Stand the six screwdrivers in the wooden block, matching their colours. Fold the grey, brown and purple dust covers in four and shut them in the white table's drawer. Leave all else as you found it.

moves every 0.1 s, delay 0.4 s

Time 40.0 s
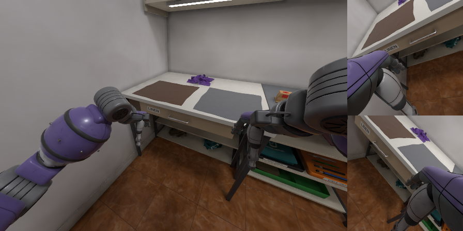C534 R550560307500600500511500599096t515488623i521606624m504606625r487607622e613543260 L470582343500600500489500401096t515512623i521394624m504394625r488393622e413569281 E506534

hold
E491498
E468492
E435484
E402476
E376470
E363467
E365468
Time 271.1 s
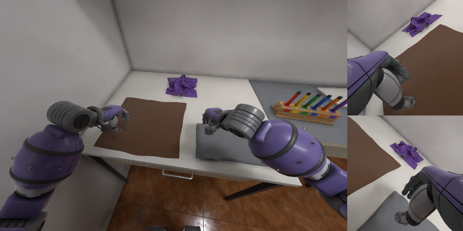C548 R536603328499600507491493599040t515520624i521575625m504574626r488575621e598579262 L442603333502600507481507402040t515481624i524426625m506426625r490460566e410590245 E500549

R474512517499506500500 L479511524499499501500
R475511517499506500500e471503516 L479511524499499500500
R474512516498506500500 L479512524498499500500
R475512516498506500500 L480513523498499501500
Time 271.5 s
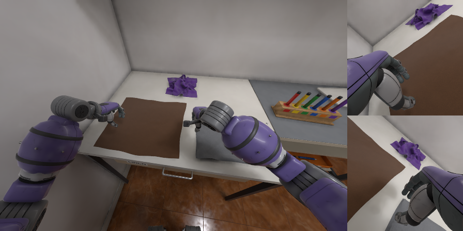C548 R524608335500600504500496600040t515520624i521575625m504574626r488575621e583584270 L433608343501600504483504402040t515481624i524426625m506426625r490460566e410587252 E500549

R478515516499505500500 L482515522
R482519515500504501500 L485519520500499500500
R488521512 L489521515
R493520510 L493520511
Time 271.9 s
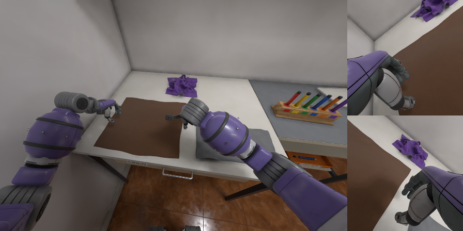C548 R513613343500600501510499600040t515520624i521575625m504574626r488575621e570585277 L424613354501600501484501401040t515481624i524426625m506426625r490460566e410584260 E500549

R496516507500500500500 L496515507
R498512504 L498512505500500501500
R499506502
L500502500
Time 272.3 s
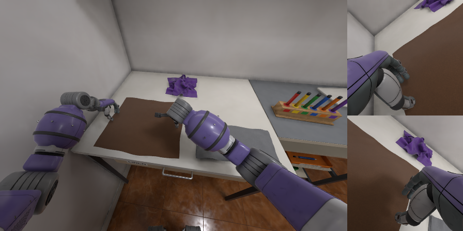C548 R506621349500600500515500599040t515520624i521575625m504574626r488575621e562586278 L418622361501600500485500401040t515481624i524426625m506426625r490460566e413583265 E500549

hold
hold
hold
R500501500 L500501500
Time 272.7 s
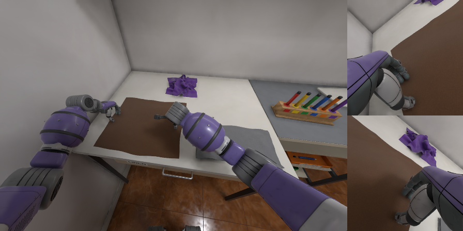C548 R505626350500600500515500599040t515520624i521575625m504574625r488575621e561586278 L417626363500600500485500401040t515481624i524426625m506426625r490460566e414583266 E500549

R500503500 L500502500
R500504500 L500503500
L500503500
R500504500 L500504500
Rt500502500i500498500m500498500r500497500 Lt500496500i500502500m500503500
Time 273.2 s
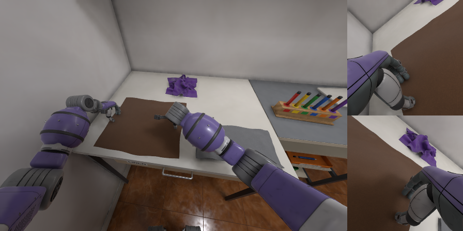C548 R505626350500600500515500599040t515520624i521575625m504574625r488575621e561586278 L417626363500600500485500401040t515481624i524426625m506426625r490460566e414583266 E500549

Rt500504500i500496500m500496500r500495500 Lt500494500i500504500m500505500
Ri500496500 Li500504500
R500503500t500504500i500496500m500496500r500495500 L500503500t500495500i500504500m500504500
Rt500504500i500496500m500496500r500495500 Lt500495500i500504500m500504500
Ri500496500m500496500r500495500 Lt500495500i500504500m500504500
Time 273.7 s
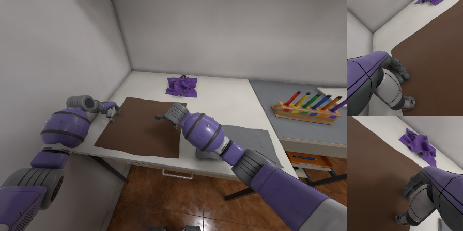C548 R505626351500600500515500599039t515519624i521574625m504573625r488573621e560586279 L417626363500600501485500401038t515480624i524427625m506427625r490460566e414583266 E500549

Rt500504500i500496500m500496500r500495500 Lt500495500i500504500m500504500
Rt500504500i500496500m500496500r500495500 Lt501495500i500504500m500504500
Rt500504500i500496500m500496500r500495500 Lt501495500i500504500m500504500
Rt500505500i500496500m500496500r500495500 Lt501495499i500504500m500504500
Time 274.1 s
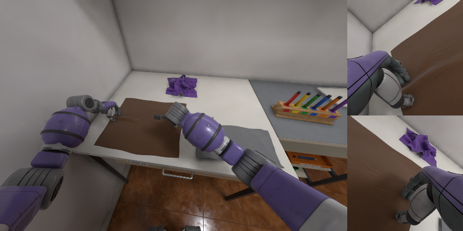C548 R505626351500600500515500599031t515522624i521569625m504568625r488567621e560586278 L417626363500600500485500401028t515475625i524432625m506433625r490460566e414583266 E500549

Ri500496500m500496500r500495500 Lt500494499i500504500m500504500
R501503500t500505500i500495500m500496500r500495500 Lt500495500i500504500m500504500
Rt500505500i500495500m500496500r500495500 Li500504500m500504500
Rt500505500i500495500m500496500r500495500 Lt500497500i500504500m500504500
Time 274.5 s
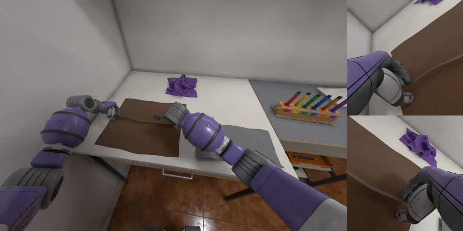C548 R505626351500600500515500599024t515525624i521564625m504563625r488561622e560586279 L417626363500600500485500401019t515471625i524437625m506437625r490460566e414583266 E500549

Rt500505500i500495500m500496500r500495500 Lt500495500i500504500m500504500
Rt500505500i500495500m500496500r500495500 L499504500t500495500i500504500m500504500
Rt500506500i500495500m500496500r500495500 Lt500495500i500504500m500505500
Rt500506500i500494500m500496500r500496500 Lt500494499i500505500m500505500
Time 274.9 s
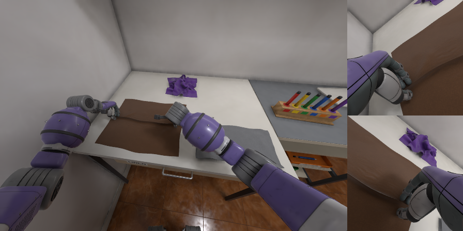C548 R505626351500600500514500599014t515530624i521559625m504558625r488555622e560586278 L417626363500600500485500401009t515466624i524442625m506442625r490460566e414583266 E500549

Rt500506500i500494499m500496500 L500504500t500493499i500505500m500505500
Rt500506499i500494498m500495500 Lt500495500i500506500m500506500
Rt500502499m500495500 Lt500495498i499503499m500502499
Rt501511497i499495498m500498499 L500504499t502476491i497511495m499510494r500500499
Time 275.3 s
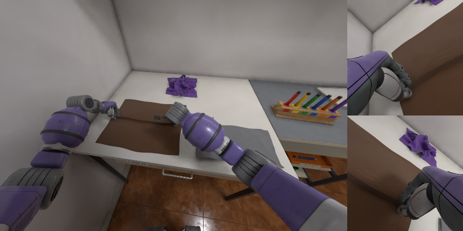C548 R505626351500600500515500599004t515535625i521553626m504554625r487549622e560586279 L417626363500600500485500401001t515463625i524446625m507447625r490460566e414583266 E500549

Rt503529488i498485494m500494496 Lt504459480i494519492m497518489r500500497
Rt506543477i497477488m501490493 Lt507449469i492523487m496523485
Rt507546471i496473484m501488492 Li492523488r500500497
Rt507545471m501487492 Lr500500497
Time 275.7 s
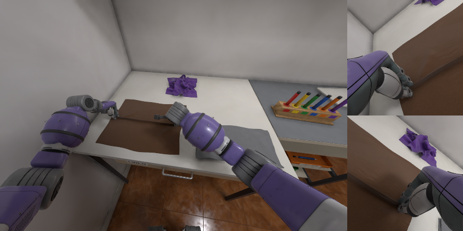C548 R505626351500600500514500599000t515536625i521550625m504549626r487547622e560586278 L417626364500600501485501401000t515464626i524450626m507449626r490460566e414583266 E500549

Ri495472484
Rt507544472 Lr500500497
Lt507450469r500499497
hold
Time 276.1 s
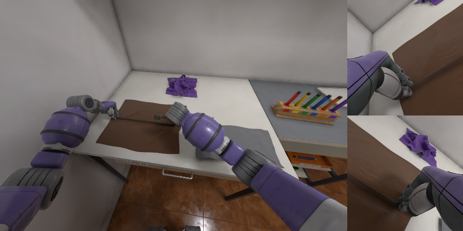C548 R505626351500600500514500599000t515540624i522550626m506550625r487547622e560586278 L417626363500600500485500401000t515462625i525449626m507450626r490460562e414583266 E500549

Rm500486492 Lm497523485r500499498
R501502500 L499503500r500499498
R501498500 L500498500
R501491500 L500491500500500500500r500499499
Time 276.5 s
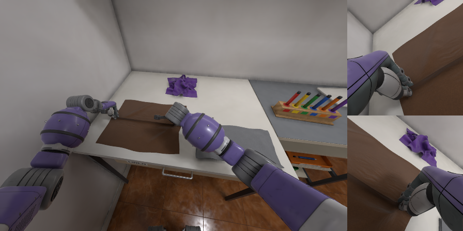C548 R505626351500600500514500599000t515541624i522551626m505550625r487547622e560586278 L417626363500600500485500401000t515462625i525449626m507450626r490459559e414583266 E500549

R502482501501500499500 L501482500r500499499
R502475501 L501475500501500500500m497523484
R502473500501500500500 L502473501501500500500
R501472500501500500500 L502472501501500499500
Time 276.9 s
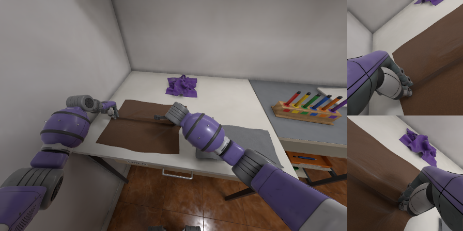C548 R505625350500600500514500599000t515541624i522551626m504550625r487547622e561586278 L417625363500600500485500401000t515462625i524449626m506450626r490458556e414583266 E500549

R501473500 L502473501501500499500
R501471501501500500500 L502472501501500500500
R501473501e501490510 L502473501501500500500
R501473502501500499500e501489510 L502472501
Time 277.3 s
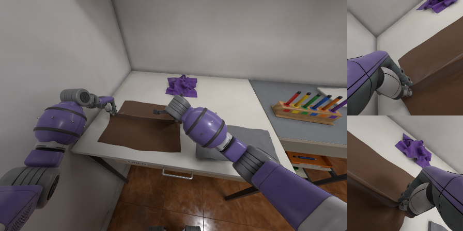C548 R506614351500600502515498599000t515541624i522551626m504550625r487547622e561584281 L418614363500600501485501401000t515462625i525449626m506450626r490457556e412581267 E500549

R503473504501500499500e500489510 L504473503501500500500
R503473506501500500500e500489510 L505473506502500500500
R505475509501500500500 L506476510
R507477513502500500500 L508477513501500499500
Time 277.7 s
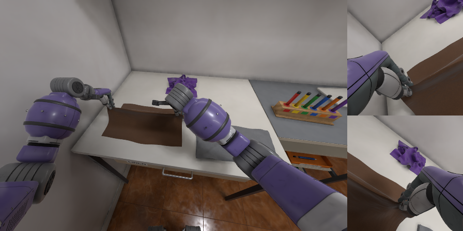C548 R506602351500600503515497599000t515541624i522551626m504550625r487547622e561580285 L419602364500600503486503401000t515462625i524449626m506450626r490457556e410578269 E500549

R509479516 L509479516501500499500
R510482517501500499500 L510482517502500500500
R510482519502500499500 L510482519
R510483519502500500500 L510483519502500500500
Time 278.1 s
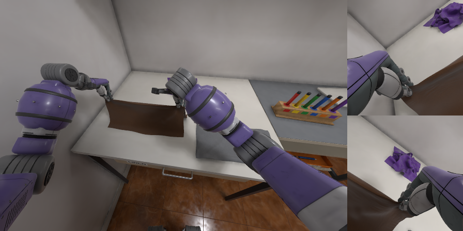C548 R508590354501600505514495599000t515541624i522551626m504550625r487547622e562575289 L421591367501600505486505401000t515462625i524449626m506450626r490457556e411573275 E500549

R509484517502500500500 L509484517
R508486515 L509486515
R506489512 L507490512501500500500
R504493509501500500500 L505492509
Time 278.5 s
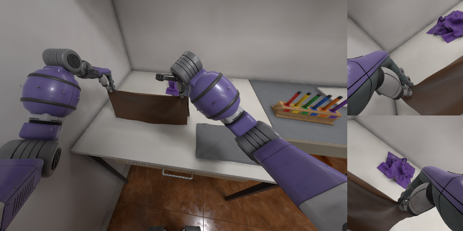C548 R513582362502600507515492599000t515541624i522551626m504550625r487547622e562569293 L426582375501600507486507401000t515462625i524449626m506450626r490457556e415568283 E500549

R502495505 L503495505501500500500
R501498502
hold
hold
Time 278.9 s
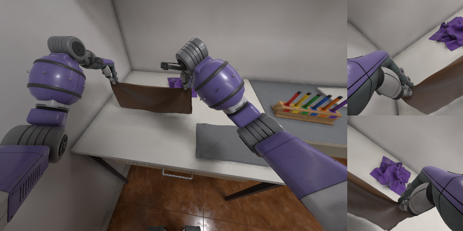C548 R516577368502600509514491599000t515541624i522551626m504550625r487547622e562565295 L429577381501600509486509401000t515462625i524449626m506450626r490457556e419564288 E500549

hold
hold
R500504494501500500500 L498503494501500500500
R499507487 L497507488
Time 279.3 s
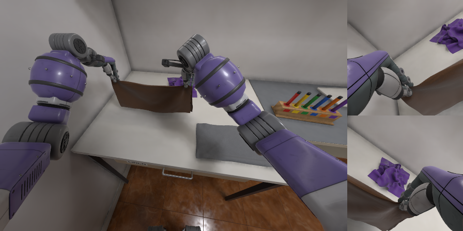C548 R516576369502600510515490598000t515541624i522551626m504550625r487547622e562565296 L429576382501600510486510401000t515462625i524449626m506450626r490457556e419563288 E500549

R497509482502500500500 L497509483502500499500
R497511479e508512490 L496511479502501499500
R497512477502500500500e509512489 L495513477502501499500
R497512477502500500500 L496512478502500499500
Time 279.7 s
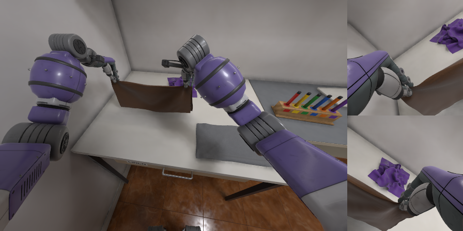C548 R516577368502599510515490598000t515541624i522551626m504550625r487547622e563567294 L429577380501599510486510402000t515462625i525449626m506450626r490457556e417566285 E500549

R497515478502500499500 L496514478502500500500
R498516480502500499500 L497516480502500500500
R497517481502500500500 L497517481502500499500
R497519482502500500500 L497519482502500499500
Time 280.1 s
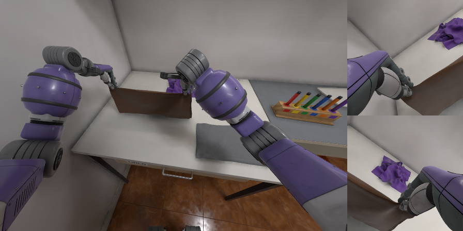C548 R515582359502599514514486598000t515541624i522551626m504550625r487547622e566573289 L427582371502599514485514402000t515462625i525449626m506450626r490457556e413574276 E500549

R498518483502500499500 L497519483502500500500
R498519482 L497519482502500500500
R497519482502500500500 L497519482502500500500
R497519482502500500500 L497519482502500500500
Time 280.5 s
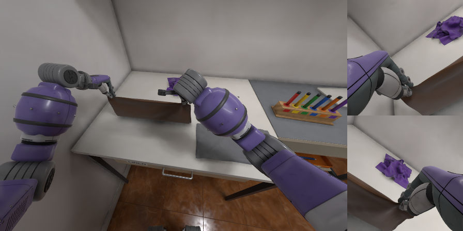C548 R513589350502598517514483597000t515541624i522551626m504550625r487547622e569579283 L426589363503598517486517403000t515462625i525449626m506450626r490457556e410580265 E500549

R498519482502500499500e506509487 L497519482502500499500
R498519483502500499500e506508488 L497518483502500499500
R497519482502500500500e505509486 L498519483502500500500
R497518482502500500500 L498518482502500500500
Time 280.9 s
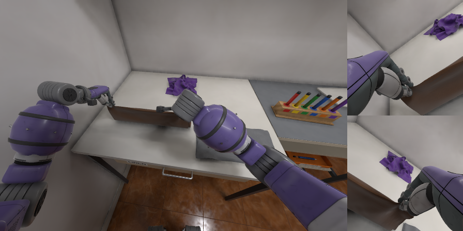C548 R512597342503598520514480597000t515541624i522551626m504550625r487547622e571585277 L425597355503598520486521403000t515462625i525449626m506450626r490457556e408585253 E500549

R497517481503500499500 L497517481502500500500
R497517481503500499500 L497517481503500499500
R497517480503500500500 L497517480503500499500
R497516479503500500500 L497516479503500500500
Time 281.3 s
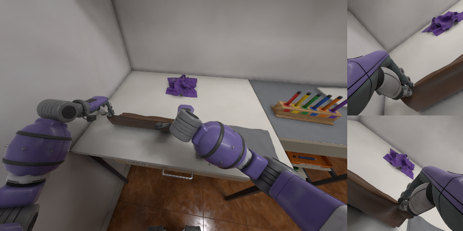C548 R511605334503597523514476596000t515541624i522551626m504550625r487547622e573589271 L424605347504597524486524404000t515462625i525449626m506450626r490457556e408589242 E500549

R498516479503500499500 L497516479503500500500
R497516479503500499500e503506487 L497516479503500500500
R497515479503500500500e503505488 L497515479503500499500
R497513479502500500500 L496513479502500499500
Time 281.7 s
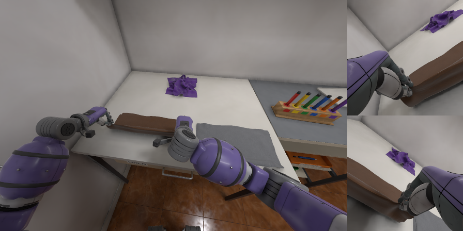C548 R510613326504596528514472595000t515541624i522551626m504550625r487547622e574593263 L422613339505596528486528405000t515462625i525449626m506450626r490457556e408591229 E500549

R497510480501500500500 L497510481502501500500e504498477
R497507483501500500500 L498507484e504498481
R498506487501500499500 L498506487501500500500
R499504491 L498505491
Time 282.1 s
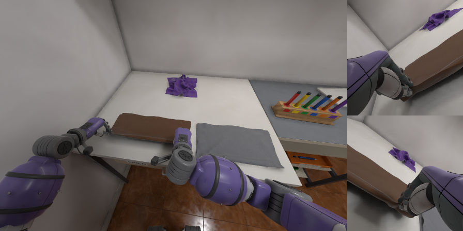C548 R509619317504595532514467594000t515541624i522551626m504550625r487547622e575595257 L421619329505595532487533406000t515462625i525449626m506450626r490457556e409590217 E500549

R500502495 L499503495
R500501499
hold
hold
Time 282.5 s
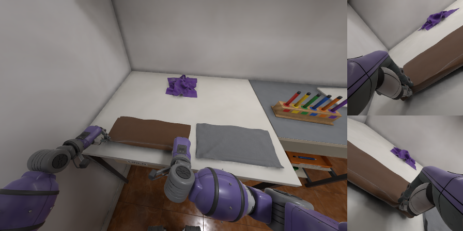C548 R508622310505594534514466593000t515541624i522551626m504550625r487547622e575597253 L420622323505594534486535407000t515462625i525449626m506450626r490457556e410590210 E500549

R500500500t507543473 Lt507451470m497522485
Rt505531483i497481490m501494495r500505500 Lt504463480i495515493m498513490r500501502
Rt502506496i499504499m500508499r499515501 Lt501490494i499496499m500496497r500502506
Rt501487500i499512499m500517500r499518501 Lt500510499i499486500m500483500r500501507
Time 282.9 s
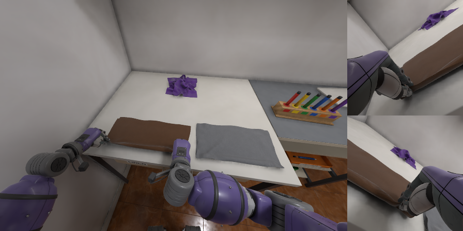C548 R507623309505594534514466593000t515541624i522551626m504550625r487547622e575597253 L420623322505594534486535407000t515462625i525449626m506450626r490457556e410590210 E500549

Rt501482501i499518500m500517501r501512500 Lt500514499i500482500m499482500r500500507
Rt500480502i499516499r501509499 Lt499517501i499484499m499485501r500501505
Rt500491501i500508500m500504501 Lt499508500i500493499m500494500
Rt500498500i500501500 Li500499500m500500501
Rt500502500m500499500r500502500 Lt500499500i500502500
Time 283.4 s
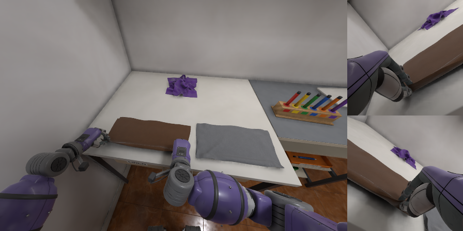C548 R507623309505594534514466593008t515537623i521558625m504562624r487562623e575597253 L420623322505594534486535407008t516464623i524441626m507440625r490459562e410590210 E500549

Lm500501500
Ri500499500 Li500501500
hold
hold
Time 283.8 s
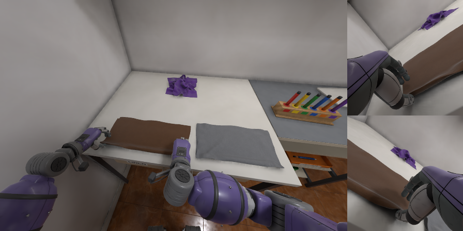C548 R508623309505594534514466593029t515525624i521569625m504569625r488569622e575597253 L420623322505594534486535407029t515475624i524431625m506431626r490460566e410590210 E500549

hold
hold
L501500500
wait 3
R500492498t500494500i500506500m500506500r500506500 L500496499t500503500i500497500m500497500
R500484497 L500492498
R504478499499498501500 L499488498i500497500m500497500
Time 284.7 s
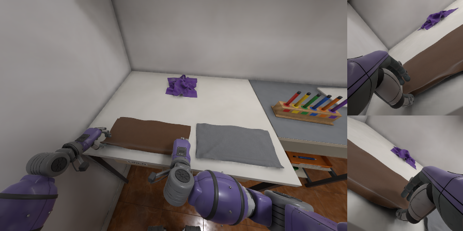C548 R508623309505594534514466593028t515525624i521568625m504568625r488569622e575597253 L420623322505594534486535407028t515475624i524432625m506431625r490460566e411590210 E500549

R510476502498496500500e512492509 L499486498
R519480507497493499500e524486510 L501485498
R524486510496491499500e533482507 L503486499501499500500
R527488512495490500500e537478504 L506487500501498500500
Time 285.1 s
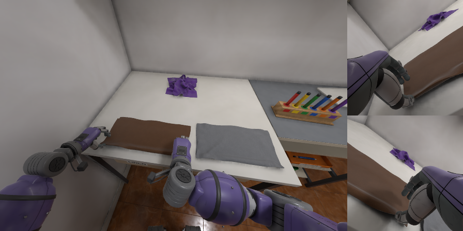C548 R508617309504594533513467593039t515520624i521574625m504574625r488575622e576596254 L420620322505594534486535407034t515478624i524429625m506429625r490460566e410589209 E500549

R527488512495490500500e537474503 L509488502502498500500
R527488512495490500500e537471502 L511490503502498500500
R527488512495490500500 L512491504502498499500
R527489512495490499500 L512492504502497499500
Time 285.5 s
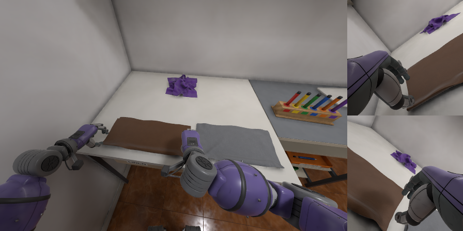C548 R518609312501596528500472596040t515520624i521574625m504574625r488575622e589589257 L421613321505594535488535407035t515478624i524428625m506428625r490460566e410589209 E500549

R527488512495490499500 L512491504503497500500
R527489512495490500500 L511492503503498500500
R526489512495491500500 L511492503502498500500
R523490511495492500500 L510492503502498500500
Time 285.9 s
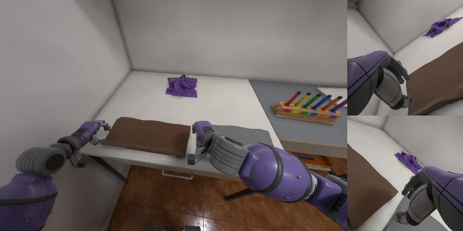C548 R529604317499598521485479597040t515520624i521574625m504574625r488575622e604576257 L426609323504592538491539408035t515478624i524428625m506428625r490460566e415593211 E500549

R519492509496493500500 L509493503502498500500
R515493506497494500500 L507495502
R510495504498496500500 L505497502501499500500
R505498503
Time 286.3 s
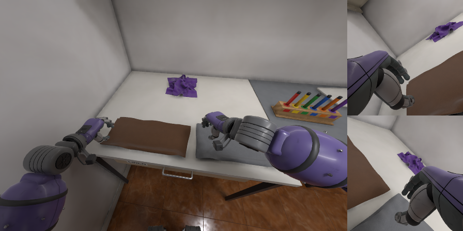C548 R540600322497599513472487595040t515520624i521574625m504574625r488575622e615562255 L431605324503591542494542409035t515478624i524428625m506428625r490460566e420596212 E500549

hold
R500500500
hold
hold
